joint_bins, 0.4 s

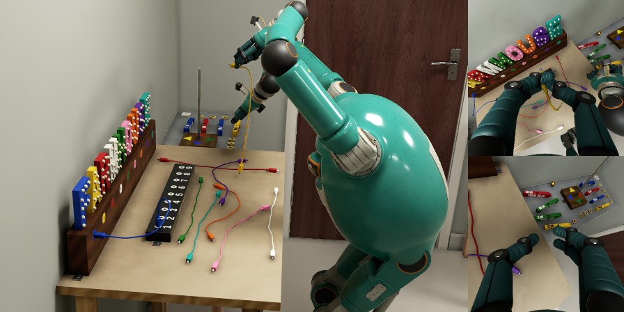R joints 138 80 -95 143 77 -107 -164, 437 -284 993, 49 -50 -71, -42 -85 30, 22, tips 0 -20 146, 12 19 146, -12 19 147. L joints 162 40 -70 98 -86 97 -30, 420 -76 1248, 70 -12 -70, -44 -84 -30, 0, tips 0 6 143, 12 4 143, -12 -14 147. Torso joints 384. Base. Camera 277 1858 1744, 7 -92 -39, -100 -9 3

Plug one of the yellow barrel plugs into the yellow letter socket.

128 128 128 128 128 128 128 45 128 128 128 128 128 128 128 128 128 128 128 128 128 128 128 128 0 128 128 128 128 128 128 128 128 128 128 128 128 128
